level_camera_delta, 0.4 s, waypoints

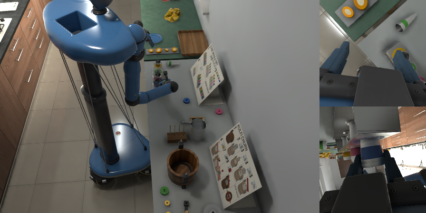R -14 1474 1558, -49 47 74, -83 0 -55, 44. L -94 1360 1896, 31 91 29, 69 0 -72, 94. Base. Camera 1587, 0 75 66, 100 0 0

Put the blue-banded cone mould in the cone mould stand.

R500507500500500500514 L500500500 B500500500
